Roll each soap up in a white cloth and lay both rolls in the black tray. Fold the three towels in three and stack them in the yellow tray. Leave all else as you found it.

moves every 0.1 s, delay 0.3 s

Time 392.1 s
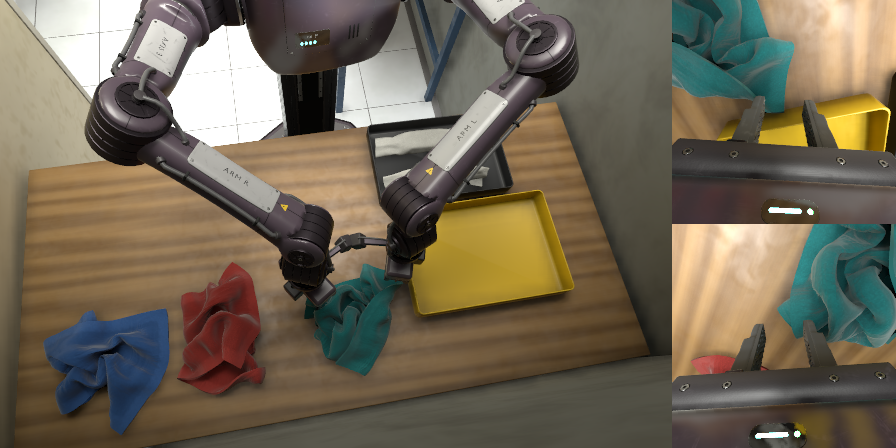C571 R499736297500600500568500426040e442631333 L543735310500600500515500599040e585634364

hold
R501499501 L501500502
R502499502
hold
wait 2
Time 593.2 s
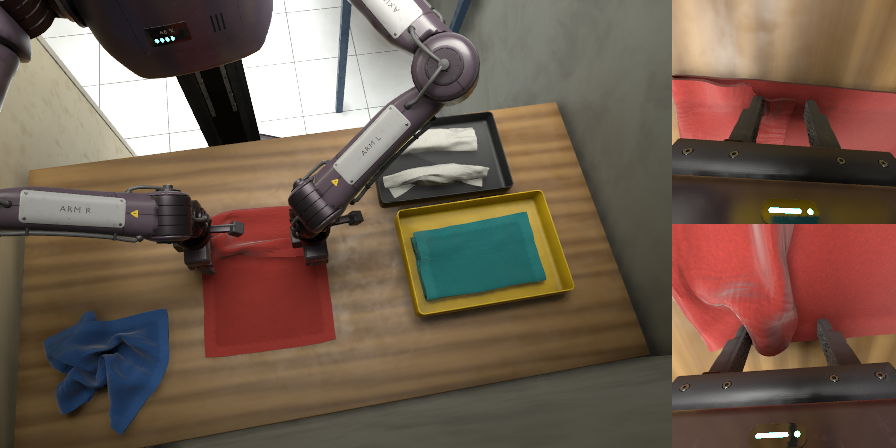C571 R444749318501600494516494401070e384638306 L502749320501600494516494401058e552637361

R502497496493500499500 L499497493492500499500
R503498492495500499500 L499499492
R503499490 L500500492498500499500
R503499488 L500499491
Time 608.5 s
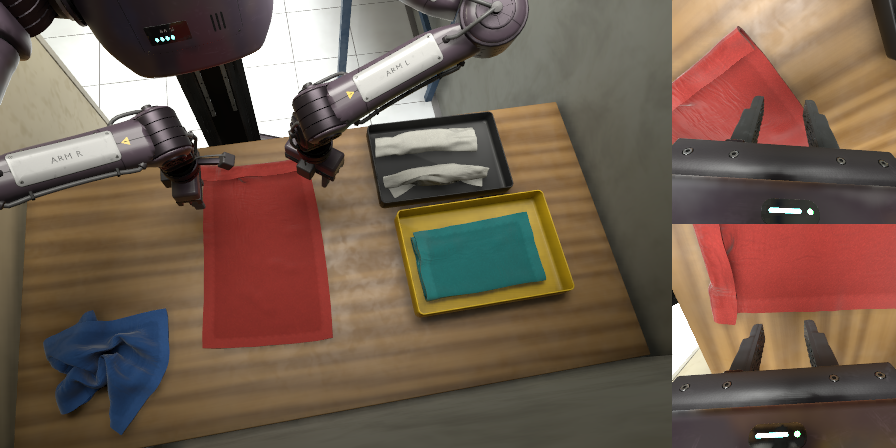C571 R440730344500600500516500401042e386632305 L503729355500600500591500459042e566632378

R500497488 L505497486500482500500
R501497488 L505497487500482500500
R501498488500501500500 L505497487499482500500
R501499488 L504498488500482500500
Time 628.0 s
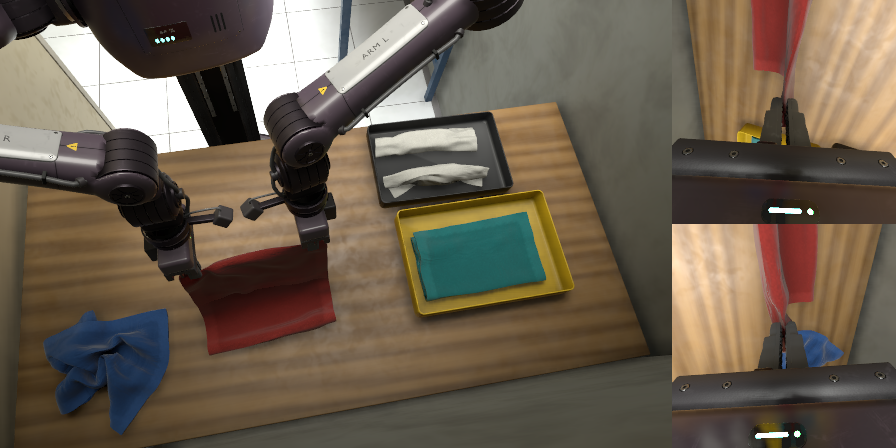C571 R449704300506597476524475406004e380602310 L501704313506597475476526594004e552603365

R492523528499500500500 L492523528
R493523526498500500500e514512495 L493523526499500499500e498512493
R493523524497500499500 L494523524497500499500e494512491
R494522522496500499500 L494522522495500499500
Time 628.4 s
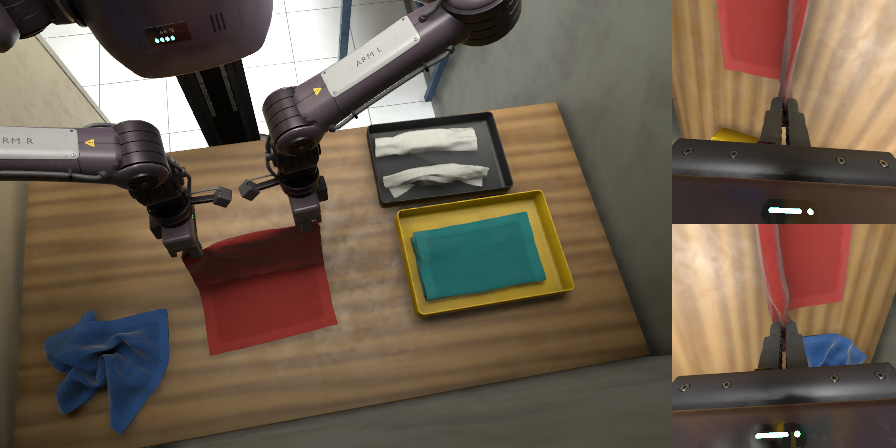C571 R446714312507597475524474406004e383609307 L498715326506597475476525594004e553610364

R494521521495500499500 L494522521495500498500
R494521520494500498500 L495522520494500498500
R495521519494500498500 L495521519494500499500
R494521519494500499500e517535499 L495521519494500499500e499533497
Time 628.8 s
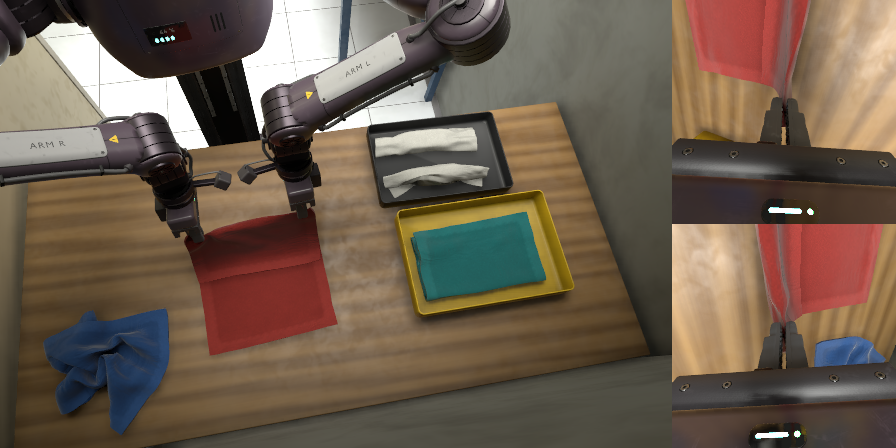C571 R444725322508595470524469408004e391616305 L495725336508595469476532592004e550616359

R494521517494500499500e516537501 L495520517494500498500e502541501
R496520514494500498500e519530503 L496519514494500498500e501538504
R497518511494500499500 L497518512494500498500e497529502
R497517510494500499500 L498517510494499498500e493522498
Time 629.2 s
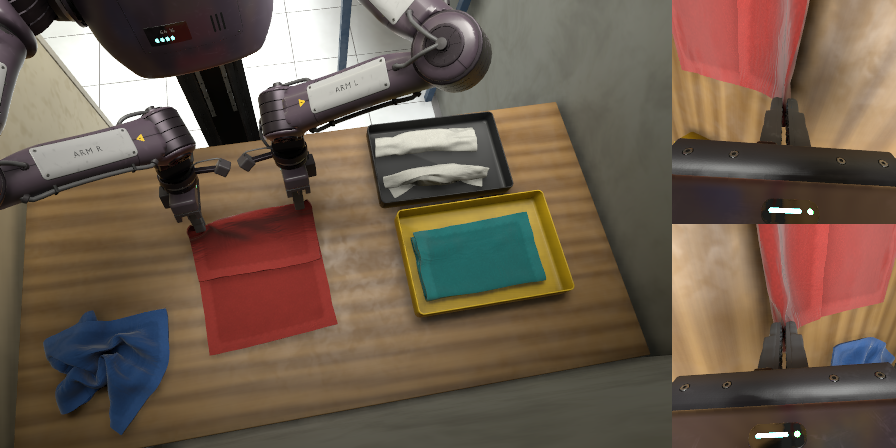C571 R442733329510592463523461411004e398626304 L493734343509592462477539589004e549625357

R498514508495500499500 L498515508495500498500
R497512506496500499500 L498512506496500499500
R498509505497500499500e511511505 L498508504
R499505503497500499500e513505504 L499505503498500499500
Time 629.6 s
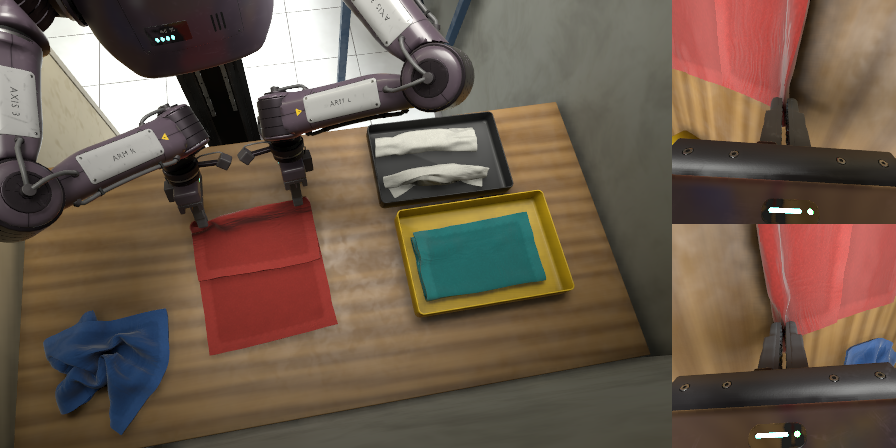C571 R441742334512588454522453415004e409641307 L492743348512588453478548585004e546641357

R499502502 L499502502
hold
hold
hold
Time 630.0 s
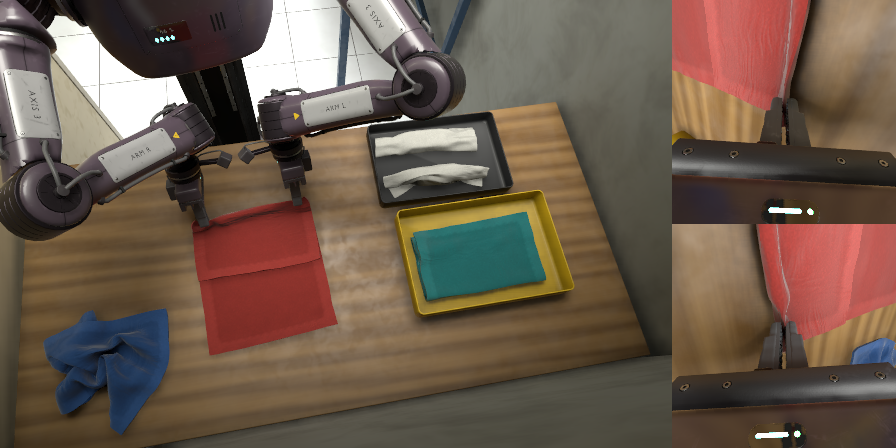C571 R440745335513586451522450416004e414645309 L492745349513586451478551583004e545644357

hold
L499499500
R499499500
hold
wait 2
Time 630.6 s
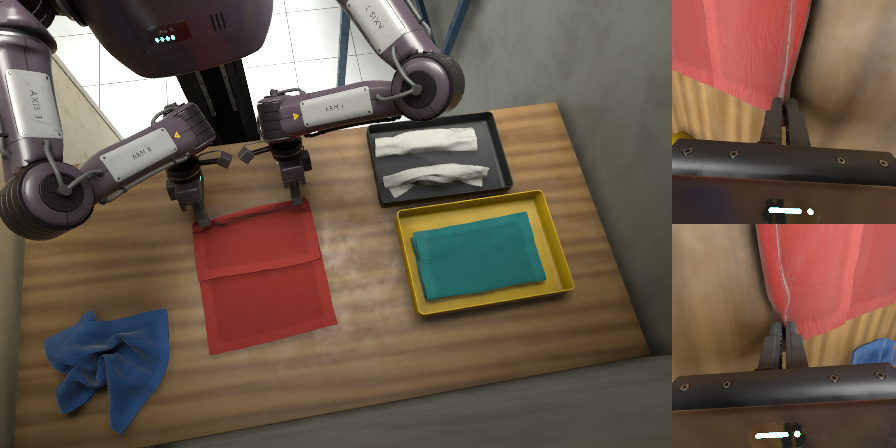C571 R440745335513586451522450416004e413645309 L492745349513586451478551583004e545644357

L499500501500500500500
R499500502
R499501503 L499501502
R499502504500500500500 L499502504
R498503504 L498502504
R498502504 L498502504500500500500
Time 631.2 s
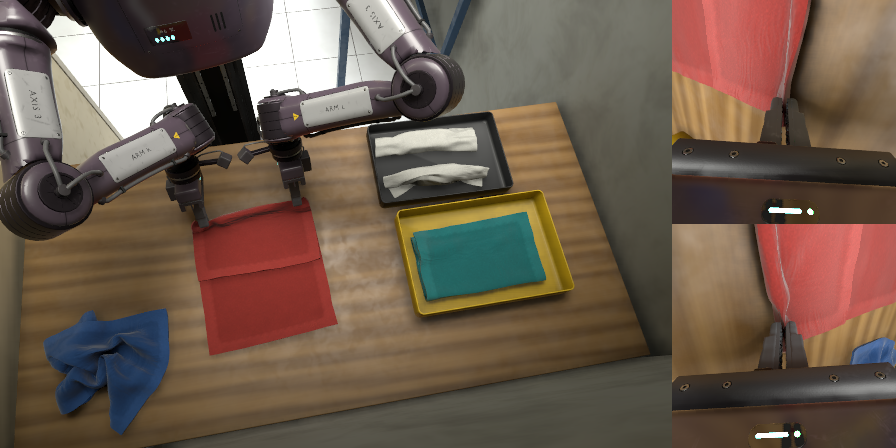C571 R440745335513586451522450416004e413645309 L491746349513586451478550584004e545644357

R499501504500500501500 L499502503
R499501503 L499501502
hold
hold
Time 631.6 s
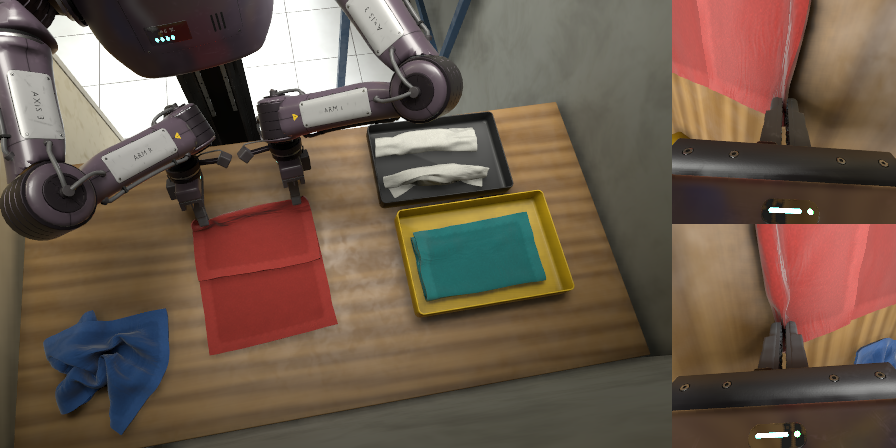C571 R440747336513587452522450416004e414646309 L491747350512587451478550584004e544645357

hold
R500499501500500500526 L500499501500500500526
hold
hold
hold
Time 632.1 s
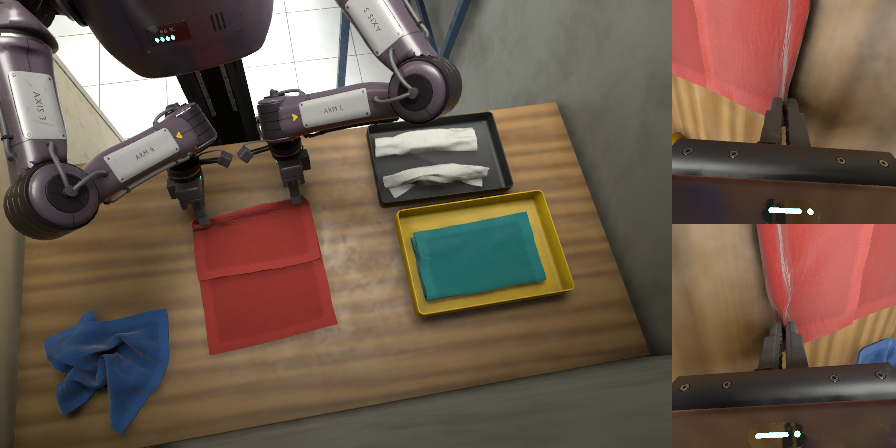C571 R440747337512587452522450416004e414647310 L491747350512587452478550584004e544645357

hold
hold
hold
hold
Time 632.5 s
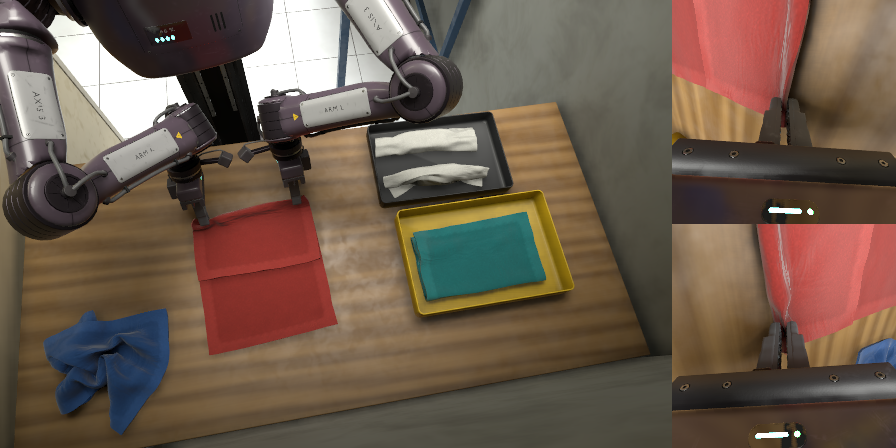C571 R440747337512587452522451416020e414647310 L491747350512587452478550584020e544645357

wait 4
R499499502
hold
R500500502
hold
hold
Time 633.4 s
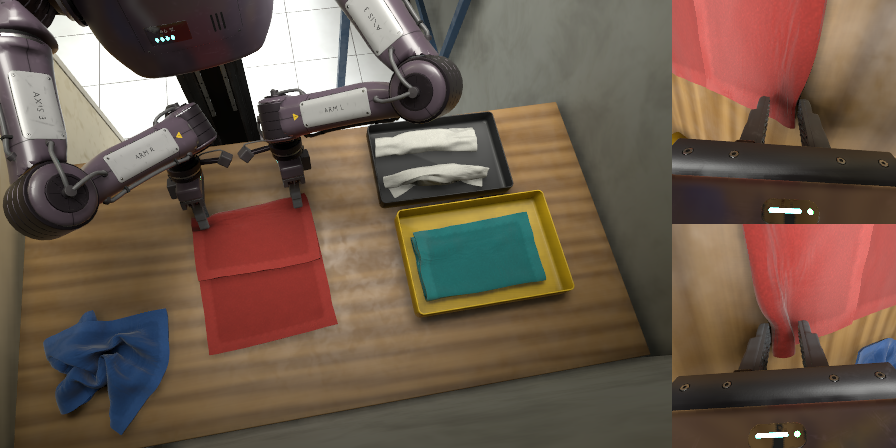C571 R440747337512587452522450416030e414647310 L491747350512587452478550584030e544645357

R499497503500500500509 L498498502500500500509
R498494505 L498495504501500500500
R498491507502500500500 L497491508502500500500
R498488509503500500500e503487496 L496488510503500501500
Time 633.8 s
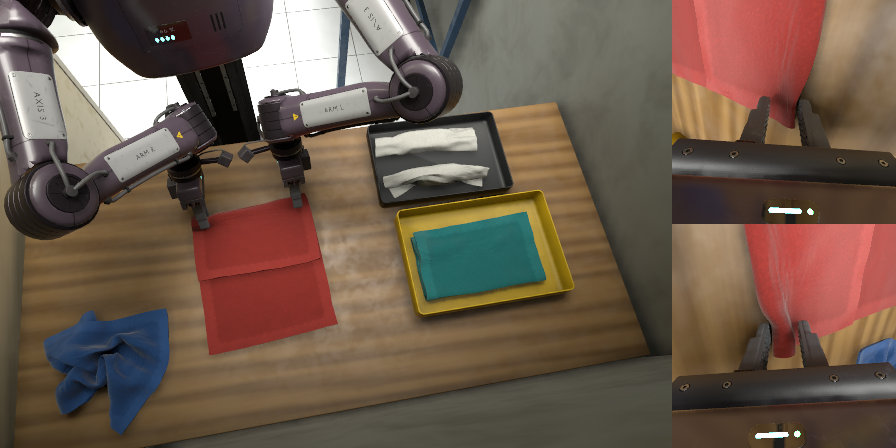C571 R440747337512587452522450416030e414647310 L491747350512587452478550584030e544645357

R498485507505500501500e499478494 L497485507505499501500
R498483503507500502500 L499482502507499502500
R500481494510500503500 L501481494510500502500
R502480486512500503500 L502480486512500503500e514469505
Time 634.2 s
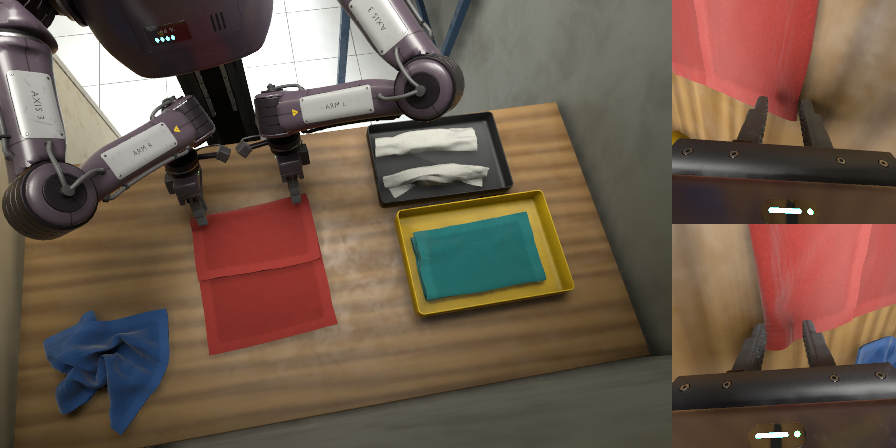C571 R439743340512589455522454414039e414643309 L490743353511589455478546586039e547648360

R505481479512500503500e445468492 L503481478512500503500
R507484474512500503500 L505484473512500503500
R508489469510500502500 L507490470510500503500
R509494466508500502500 L509494466508500503500
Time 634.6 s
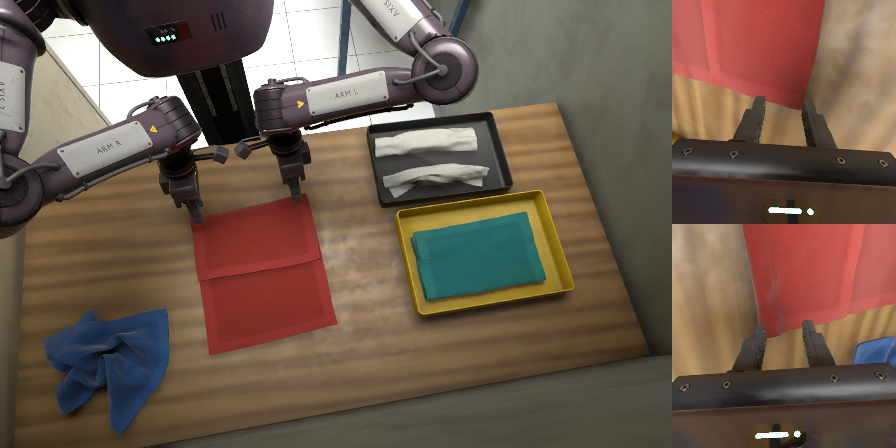C571 R439734336508595470524469408039e396628304 L491735349508595470476531592039e553636362

R509498464507500502500 L510498464506500502500
R509501462506500501500 L510501463505500502500
R509502461505500501500e500496500 L509502462505500502500e490497490
R509502462504500502500 L509502462505500501500
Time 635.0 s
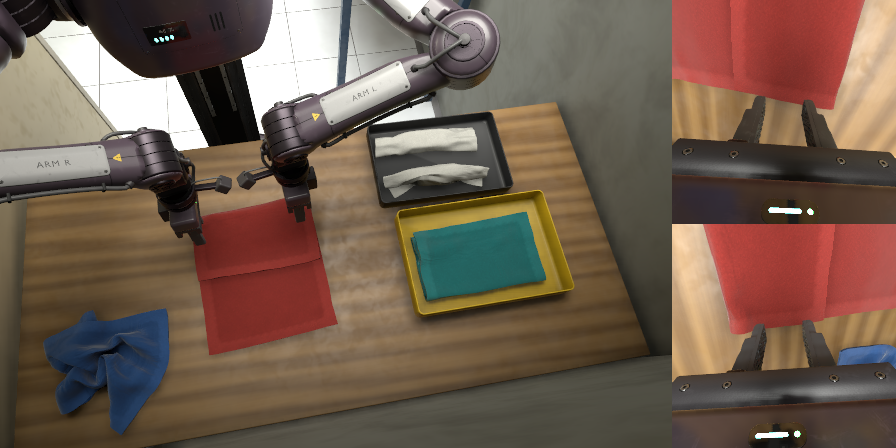C571 R443731321504599484525483405039e383622305 L494731334504599484475516595039e555631363

R509501462504500502500 L510501462505500501500
R509502463505500501500 L510502463505500501500
R508504465504500501500 L509504465504500501500
R508506467503500501500 L508506467503500501500
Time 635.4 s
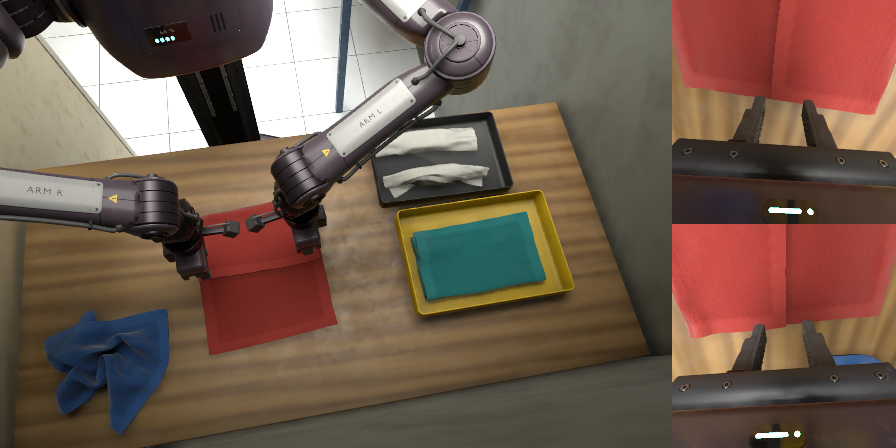C571 R447731305503600491525491404039e384621305 L498732319503600492475509596039e552631360

R507510472502500501500e522508499 L508510472502500501500
R506514477501500500500e521509499 L507514477e480508487
R506516479 L506517480
R504518482500500500500 L505517481
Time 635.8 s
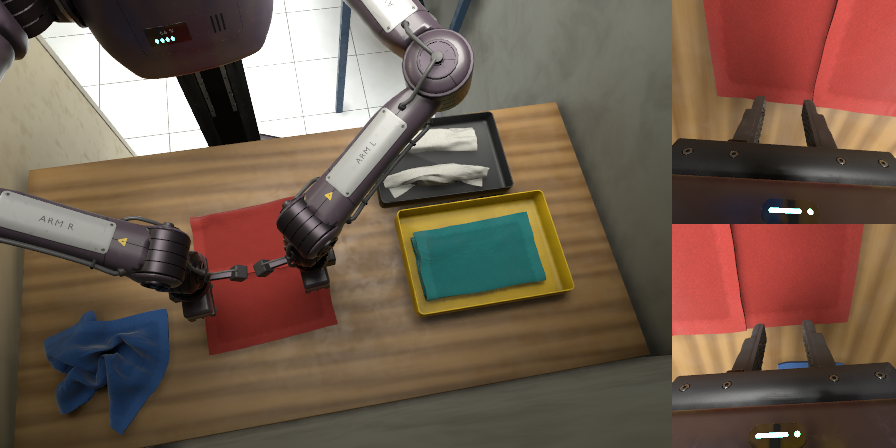C571 R450734289501600498525498403039e389623305 L501734302501600499475501597039e544632354

R504517485 L505517484
R504514487 L504514486
R502510491 L503510491
R501505495 L502505495
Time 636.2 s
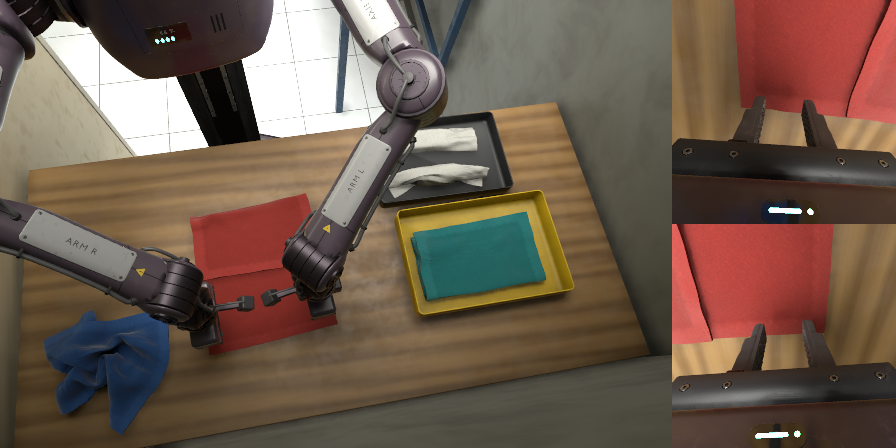C571 R453742278500600500525500403039e398629304 L504742291500600500475500597039e534638349

R501501498 L500502499
R500500501
L500499502
hold
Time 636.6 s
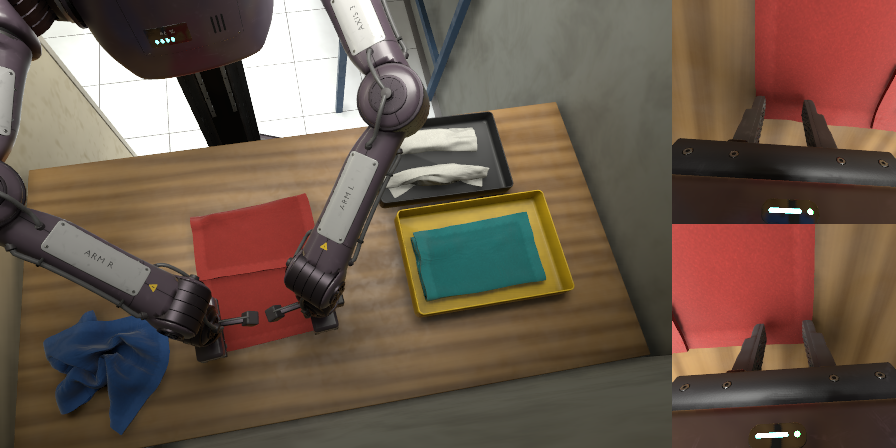C571 R454746274500600500525500403039e401632305 L505746287500600500475500597039e530640348

hold
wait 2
L501499502
hold
L500499502
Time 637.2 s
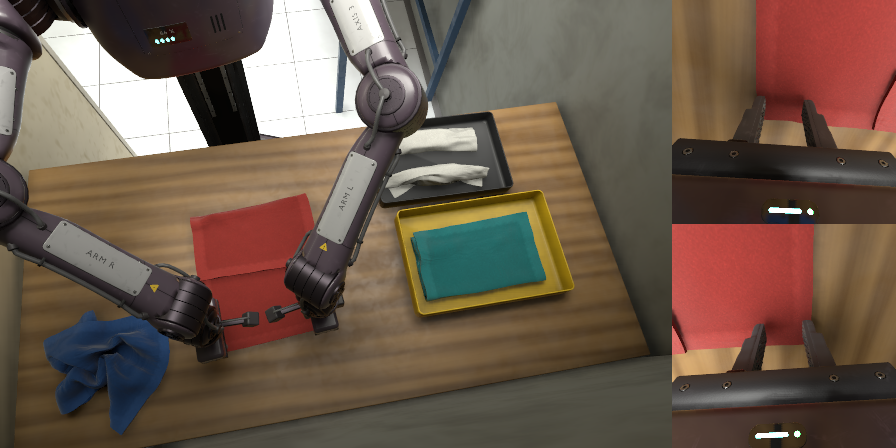C571 R454746274500600500525500403039e401632305 L505747287500600499475501597039e530640348

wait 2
R499501501 L500501502
R499502501 L500502501
R500504501 L500504500501500500500
R500506500 L500506500
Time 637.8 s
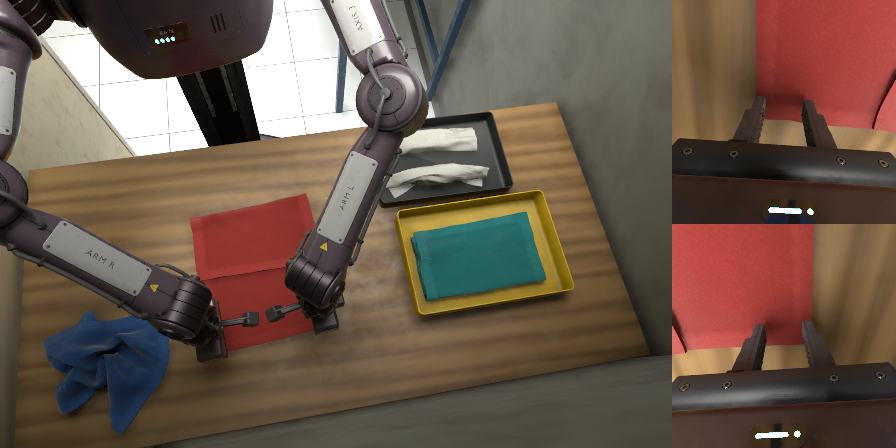C571 R454746274501600500525500403039e401632305 L506747287500600499475501597039e531640348

R500507500 L500507501
R500506501 L500506501
R500504502 L500504502
R500502502
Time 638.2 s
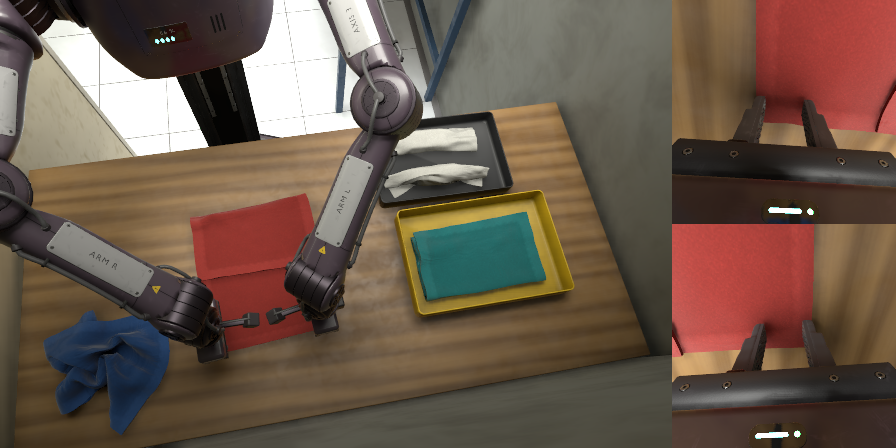C571 R454749273500600500525500403039e402634305 L506749286500600500475500597039e528642347

L500500501
hold
hold
L500499502
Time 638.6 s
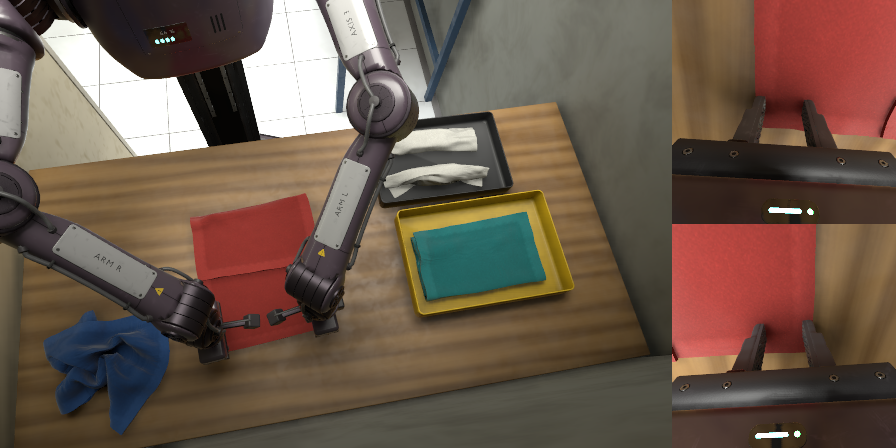C571 R454751274500600500525500403039e403635305 L506751286500600500475500597039e527643347

hold
R500500501 L500500502
R500501501
R499502501 L500501502
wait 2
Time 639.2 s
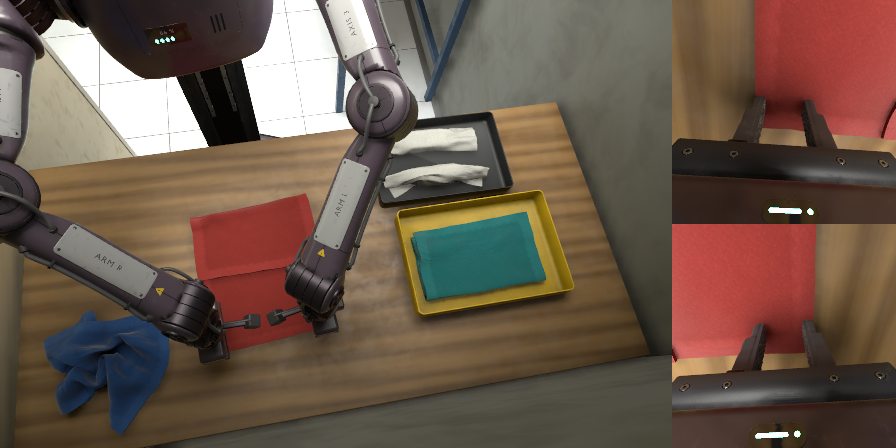C571 R454751274500600500525500403039e403635305 L506751286500600500475500597039e527643347

R499501501500500500497 L500501502500500500497
hold
R499502501
L500501502500500500497
R500502501500500501497
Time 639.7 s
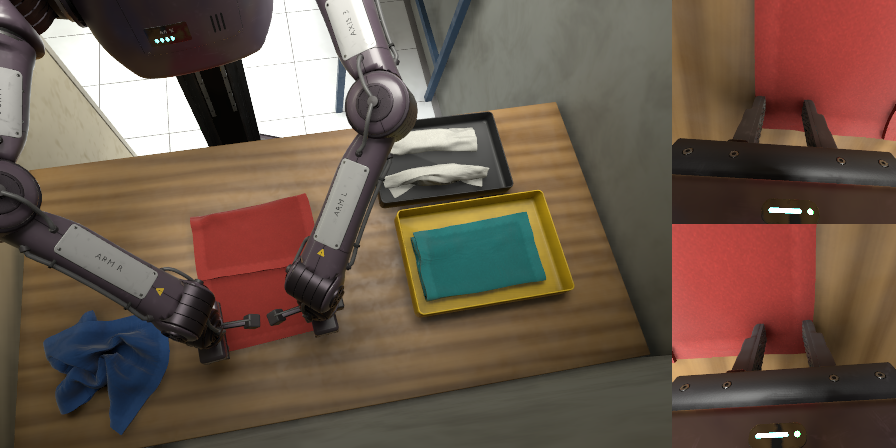C571 R454751274501600500525500403038e403635305 L506751286500600500475500597036e527644347

L500501501500500500497
R499502501500500500497 L500502501
L500502502500500500497
R499502501500500500497
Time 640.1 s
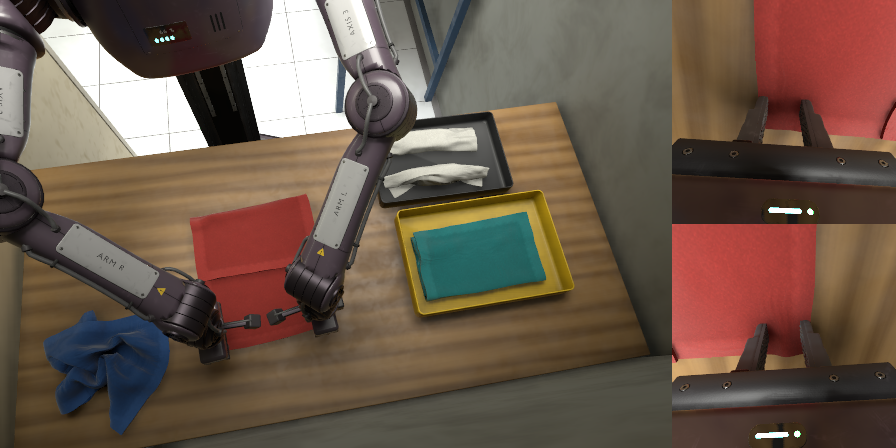C571 R454751274500600500525500403033e403636305 L506751286500600500475500597031e527644347

L500501501500500500497
R499502502500500500497
L500502502500500500497
R499502501500500500497
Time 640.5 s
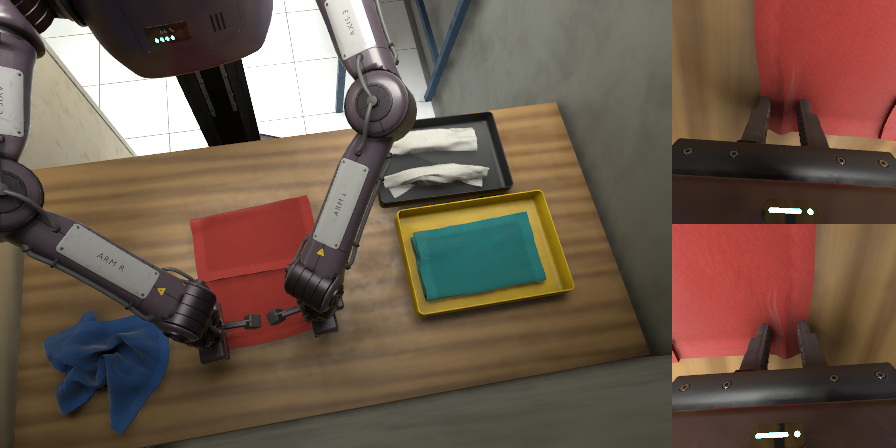C571 R454751273500600500525500403028e403636305 L505751286500600500475500597026e527644347

L501502502500500500497
R499501502500500500497
L501502502500500500497
R499502501500500500497
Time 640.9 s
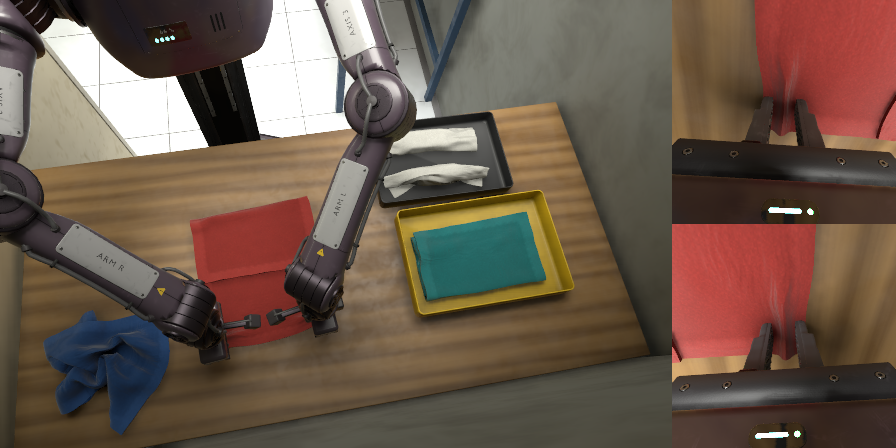C571 R454751273500600500525500403023e403636305 L505751286500600500475500597021e527644347

L500502502500500500497
R499502501500500500497
L500502502500500500497
R499502501500500500497
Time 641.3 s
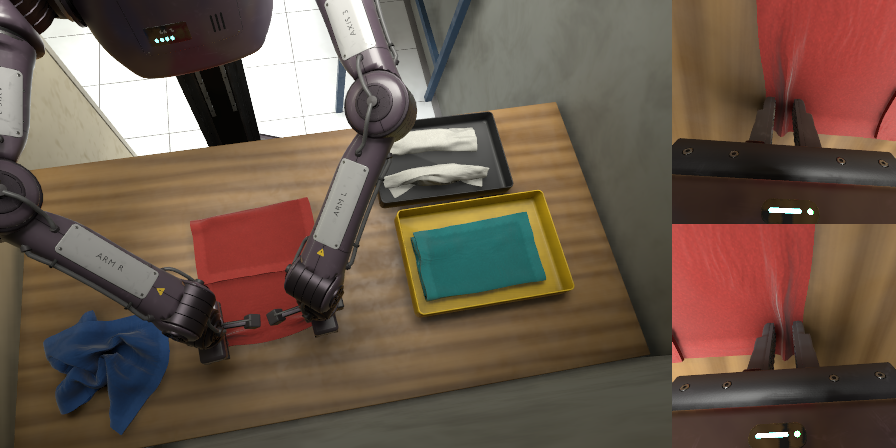C571 R454751274500600500525500403018e403636305 L505751286500600500475500597016e527644347

L501502502500500500497
R499502501500500500497
L501502502501500500497
R499502501500500500497
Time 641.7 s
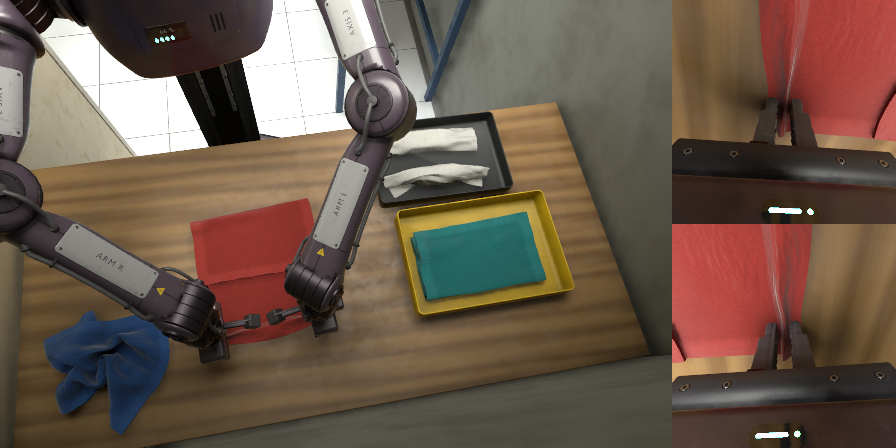C571 R454751274501600500525500403013e403636305 L505751286500600500475500597011e527644347

L500502502500500500497
R499502501500500501497
L501501502
hold
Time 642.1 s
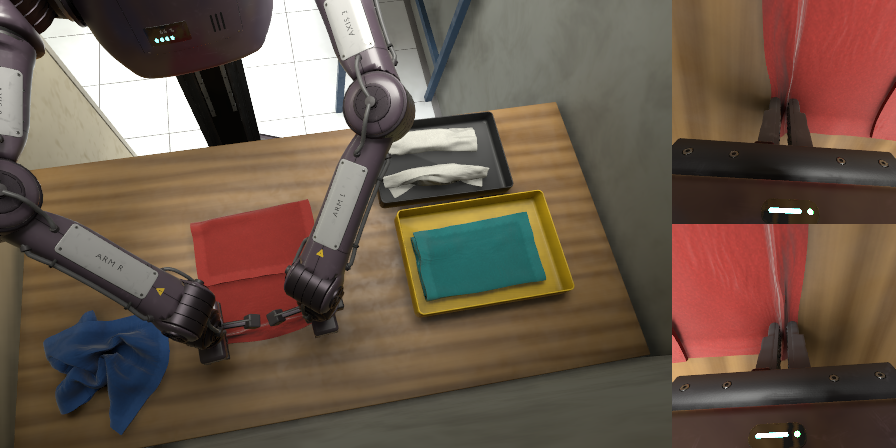C571 R454751274501600500525500403007e403636305 L505751286500600500475500597004e527644347

hold
L500502502500500500507
R499503502500500500507
hold
R499502502
L501501502500500500507
R499502502500500500507
hold
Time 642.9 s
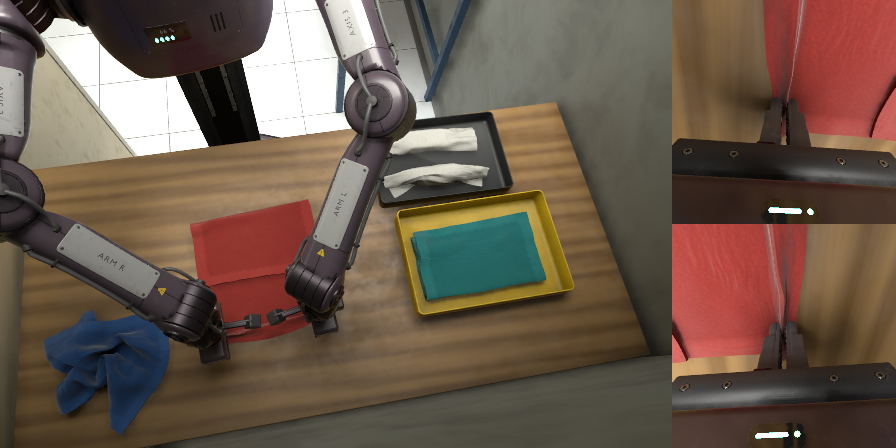C571 R454751273500600500525500403004e404636305 L505751286500600500475500597005e527644347

hold
hold
hold
R499502502500500500490 L500502502500500500490
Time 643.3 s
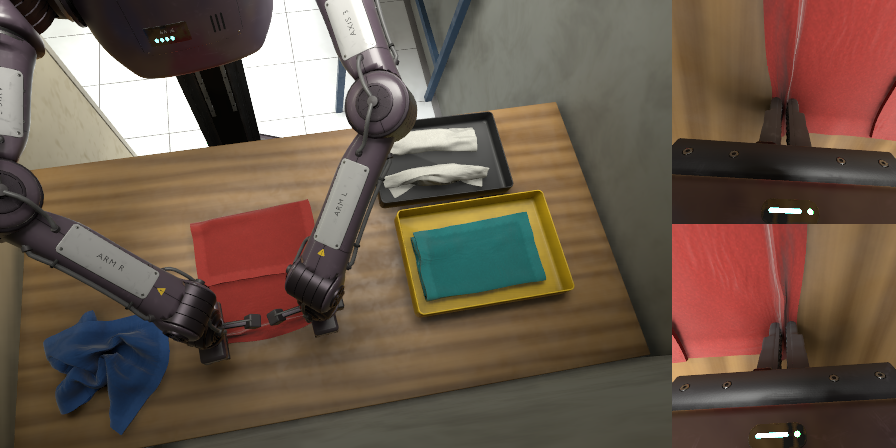C571 R454751273500600500525500403005e403636305 L505751286500600500475500597005e527644347

hold
hold
hold
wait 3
R499499502 L501498502
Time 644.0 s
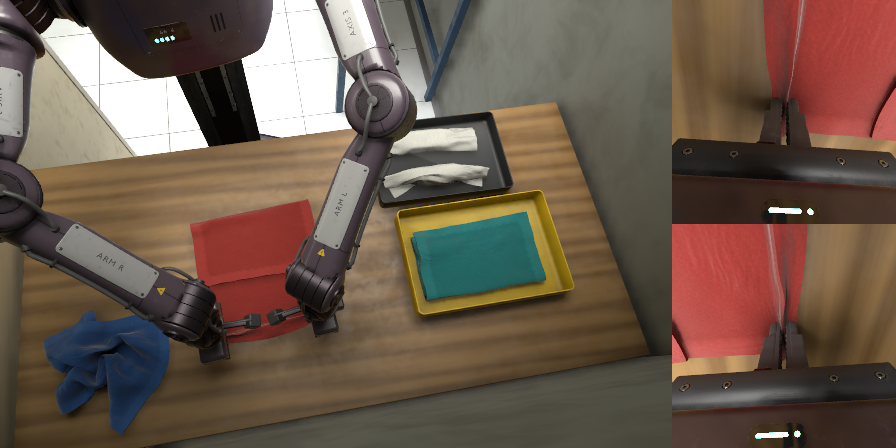C571 R454751273500600499525499403004e403636305 L505751286500600500475500597004e527644347

R499495503499500500500 L501494503499499499500
R499489504498500499500 L500488505497499499500
R499482506497500499500 L500482507496500499500
R498477509496501499500 L500478509496500499500
R498475512495500499500 L499476511495500499500
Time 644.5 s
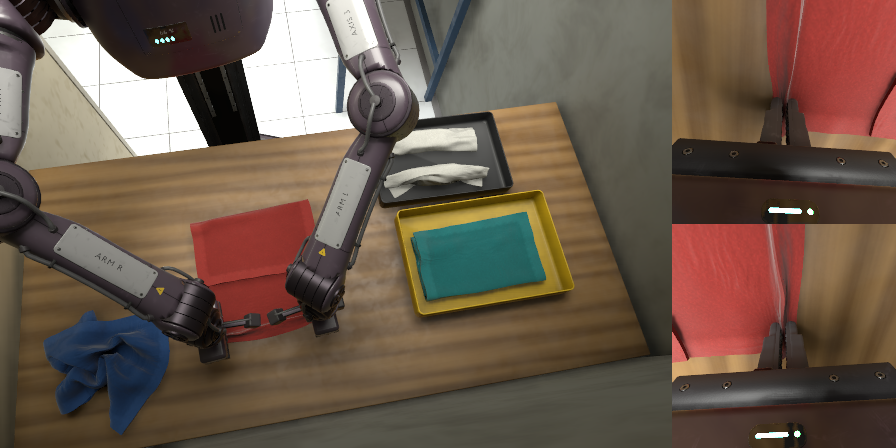C571 R454750274500600499525499403004e401634305 L506750287501600499474501597004e531642348

R497476513495500499500 L498477514495500498500
R497478515495500499500 L497479516495500498500
R496481517495500499500 L496480517495500499500
R495483519495500498500e488487501 L496483519495500499500
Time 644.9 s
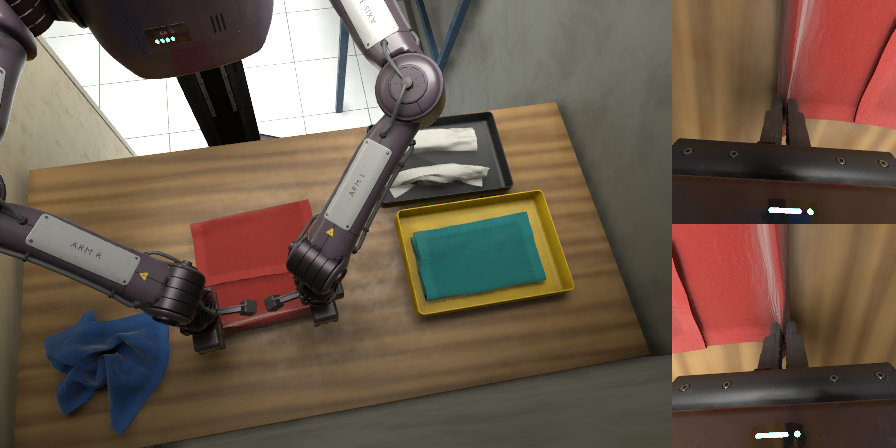C571 R453740278502600492525492404004e393627304 L505740291502600492475508596004e541635352

R494485521495500498500 L495485521495500499500
R494486523495500499500 L494487522495500499500
R494489524495500499500 L494489523496500498500e511493508
R494491524495500499500 L494491523496500498500e507494506
